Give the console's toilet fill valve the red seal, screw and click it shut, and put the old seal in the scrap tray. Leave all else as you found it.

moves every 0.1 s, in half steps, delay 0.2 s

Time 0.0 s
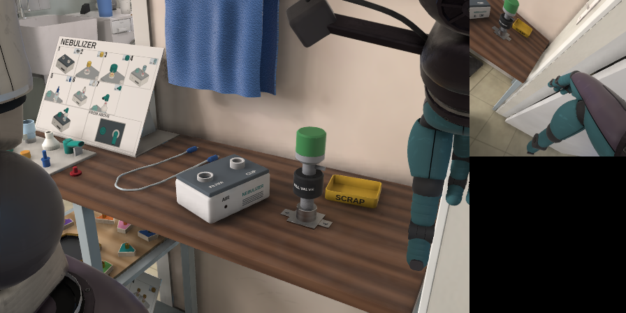C525 R542549332500600500551500586096t515488623i521606624m504606625r487607622l472604602e455460328

hold
B504503500
B515510500
B528519500
B538526500
B540528500
B535525500
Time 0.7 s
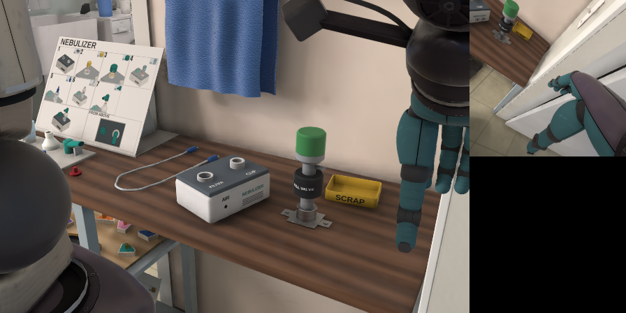C525 R541549344500600500551500586096t515488623i521606624m504606625r487607622l472604602e454460340

B523517500
B509507500
hold
R501500492
hold
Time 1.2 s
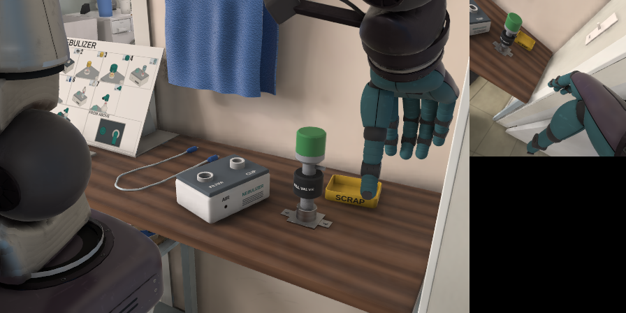C525 R540549357500600500551500586096t515488623i521606624m504606625r487607622l472604602e453460353

hold
hold
hold
hold
hold
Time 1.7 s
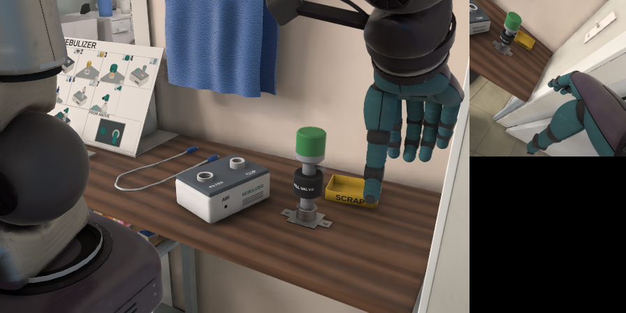C525 R540549357500600500551500586096t515488623i521606624m504606625r487607622l472604602e453460352

Rr500498500
Ri501500500m501500500r500475500l501490505
Ri502500500m502500500r501445484l504460505
Ri502500500r502441459l507438483
Rr502463446l506449456
Rr501488463l503477457
Rr501499485l500498474
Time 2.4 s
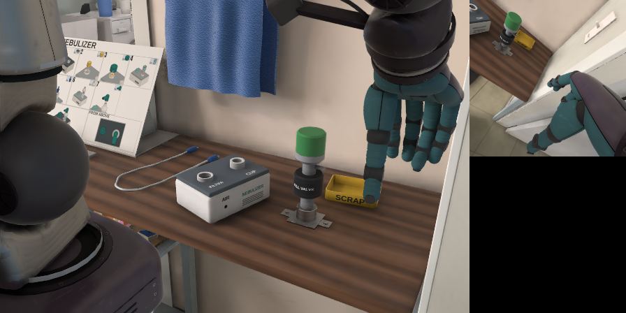C525 R540549357500600500551500586096t515488623i523605624m506606625r489544593l477549598e453460352

Rr501500496l500500494
R500500506t500504501i500492501m500495500l500500496
R498502532r500500499
R496504563500498500500t500504501m500495500
R495506597t500505501m500495500
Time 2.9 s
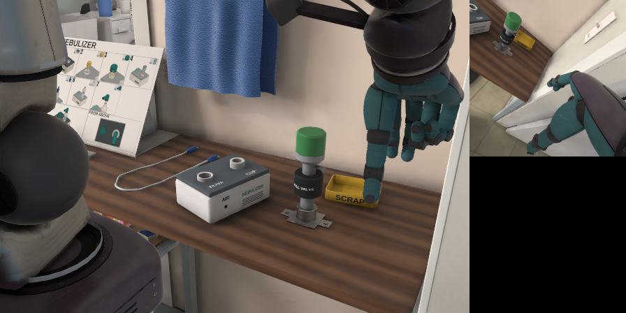C525 R540549357500600500551500586096t515490624i523600625m506604625r490540566l478538561e453460353

R495510619500498500500t500508502i500497501m500497501r500500499
R492514631500496500500t500521502i500490501m500491500r500500497l501501498
R492516635t500506501i500496501m500497500r500500499l501500500
R492518635501496498500t500514501i500493501m500492500r500501498l501501498
R492518635501496498500t500489498i501507499m501504500r500500502l500500501
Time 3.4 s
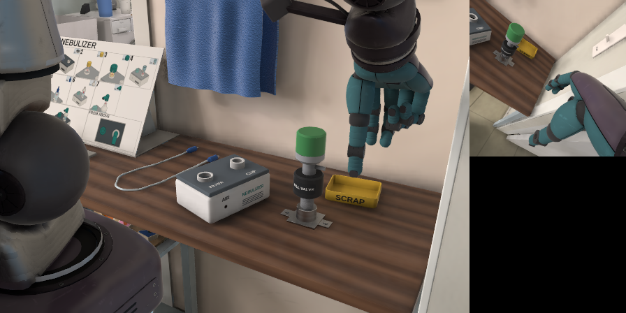C525 R539552381500600499549501587070t515507626i523591626m506594626r490540564l479539559e451459354

R492520635
R492518635502496501500
R492518635502496501500
R492518635502494501500
R492518635
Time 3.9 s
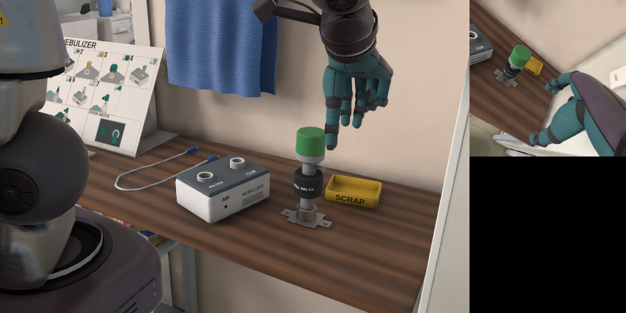C525 R538555407500600499547501588085t515497625i524597626m507597626r490540566l479539559e457460355

R493516633501496498500
R492514631501496498500
R492512624
R492508605
R493504579
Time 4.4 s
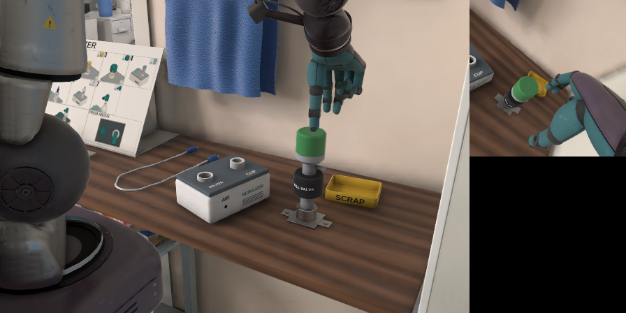C525 R536559434500600499544501590086t515496624i524597625m507598626r490540566l479539560e469462363

R496500548
hold
hold
hold
R499500497
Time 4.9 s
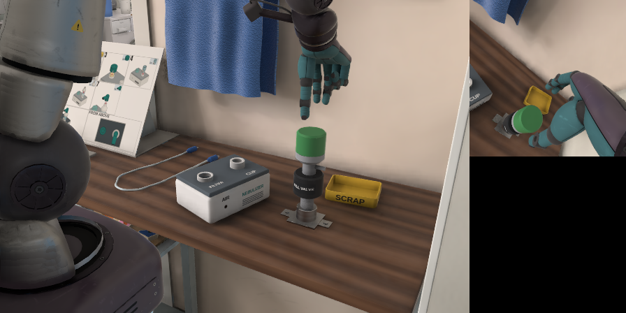C525 R536560448500600500544500590086t515496624i524597625m507598626r490540566l479539560e472464368

hold
hold
R498498495
R499498493
hold
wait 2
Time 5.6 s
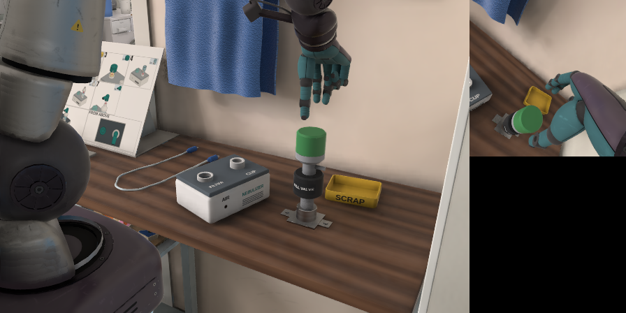C525 R535560447500600500544500590086t515496624i524597625m507598626r490540566l479539560e472464368

R499520493t500505500i500495500m500495500
R496542490
R497560486i500495500
R496562488t500504500i500495500m500495500
R497558490t500504500i500495500m500495500
R498550495t500504500i500495500m500495500
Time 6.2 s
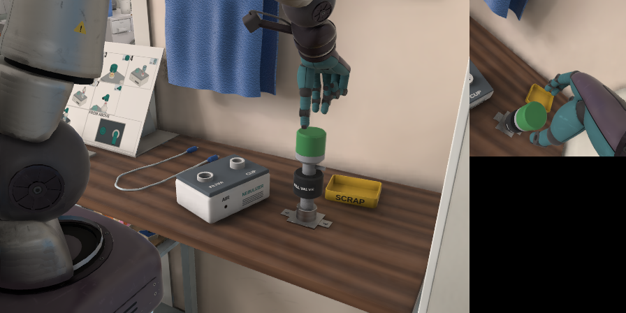C525 R535567446500600500544500590076t515501625i524592625m507593626r490540566l479539560e476465368

R499536497t500504500i500495500m500495500
R499526497t500504500i500495500m500495500
Rt500504500i500495500m500495500
Rt500504500i500495500m500495500
Rt500504500i500495500m500495500
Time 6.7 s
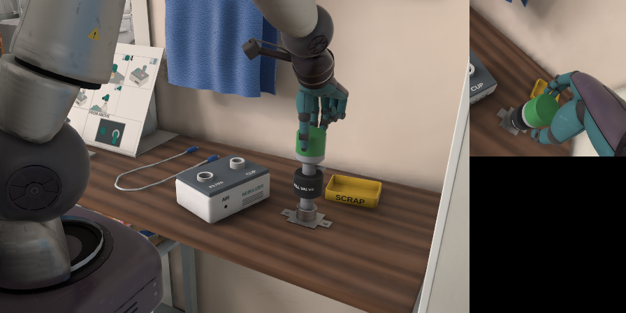C525 R535575445500600500544500590062t515507625i524584625m507584626r490540566l479539560e480467369

Rt500504500i500495500m500495500
Rt500504500i499500500m500499500
Rt500504500i500501500
Rt500504500i500501500
Rt500504500
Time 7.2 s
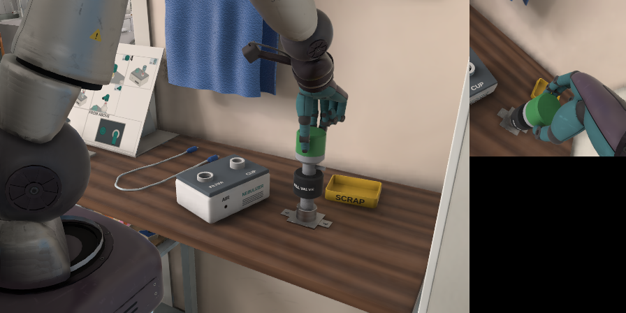C525 R535576445500600500544500590052t515514625i524581626m507581626r490540566l479539560e481467369

Rt500507499i499495499m500494498r500500499
Rt501524495i499487498m499486496r500500497l500500498
Rt503539488i498479496m499479494
Rt504542486i498478496m499478494r500500497l501500497
Rt504543485i498477495m500477493r500500497
Ri498477495r500500497l501501498
Rr500500497l501501498
Rr500500497l500500498
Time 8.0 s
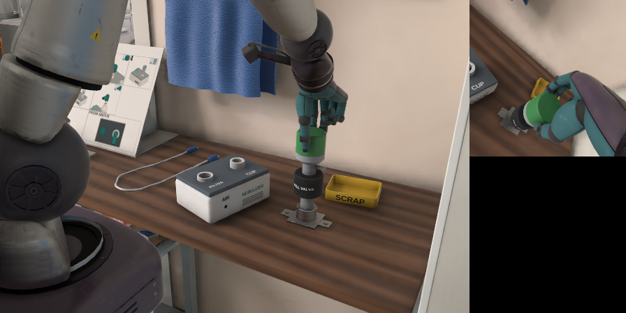C525 R535576445500600500544500590046t516517624i524578625m506578625r490540561l479539556e481467369

R500496500l500500498
Rt503543484r500501497l500500498
hold
Rl500501498
hold
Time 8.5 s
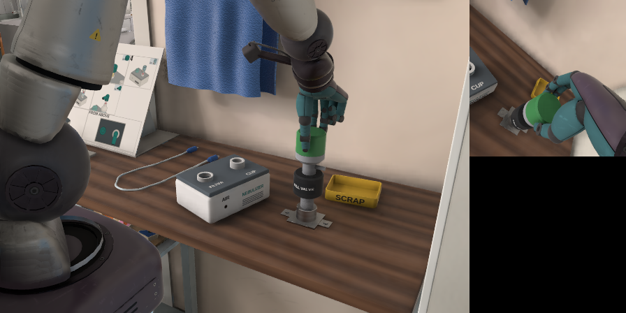C525 R535576445500600500544500590046t516517625i525578625m506578625r491540558l479540553e480467369

Rr499501499
hold
R498494499
R498488499r500502499l500501499
R498482499
R500476500
R498470499
R499476497
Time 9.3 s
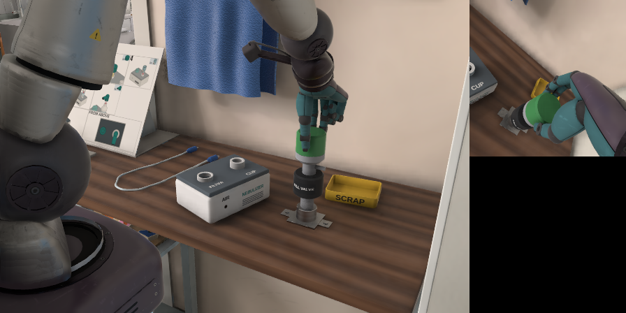C525 R535575446500600500544500590046t515517624i525578625m506578625r490543556l478542551e479467369

R499476497
R499470497
R499466497
R499468497
R498476499
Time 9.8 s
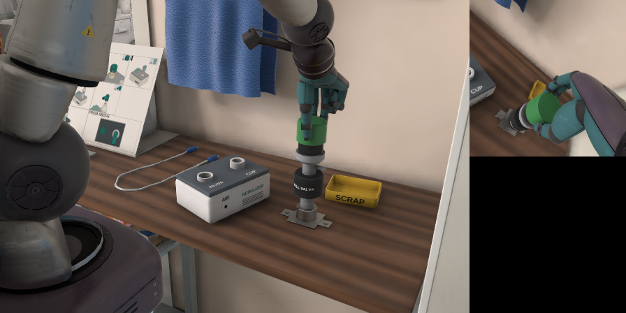C525 R535568446500600500544500590046t515517624i525578625m506578625r490543556l478542550e476465368

R498486499
hold
hold
hold
R481482492500510500500
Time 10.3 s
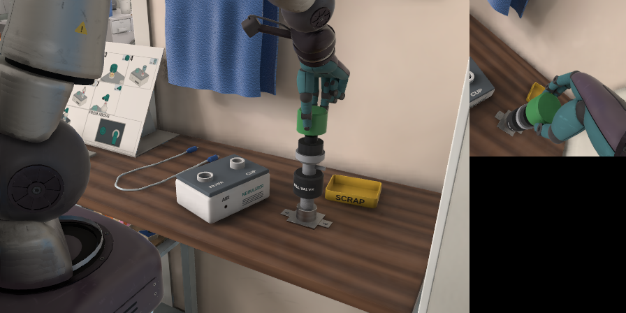C525 R535565446500600500544500590046t515517624i525578625m506578625r490543556l478542550e474465368

R461470484500522500500
R439472464500538500500
R428486444500550500500
R440510435500556500500
R463534433500558500500t505543484i496477495
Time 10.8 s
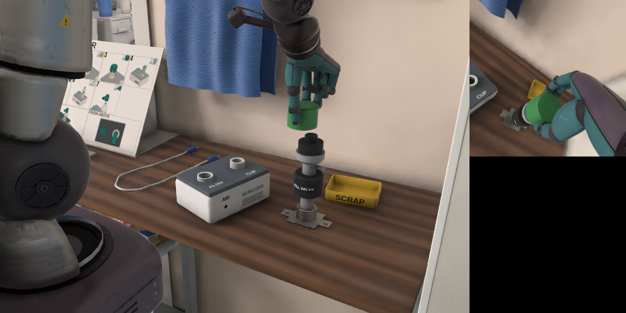C525 R527562441500600499559501581046t515517624i525578625m506578625r490543555l478542550e462461365

R485552437500558500500
R497564445500560500500
R504572454500560500500
R509578463500560500500
R511590468501566498500
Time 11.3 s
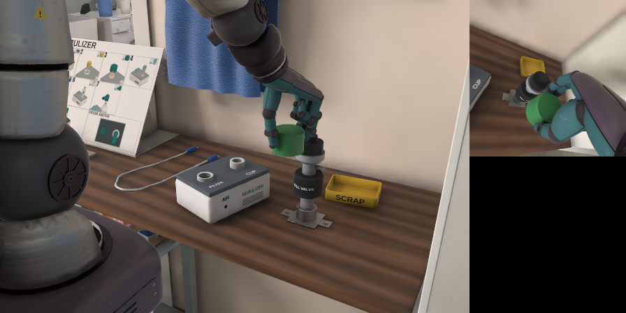C525 R522572429499600500587501550046t516517624i523578625m506578625r490543555l478542550e453461368

R515604469501576498500
R515616474499580497500e460584687
R515622480501580498500e475602678
R511622485501570498500e492606652
R505614489501558498500e501602624
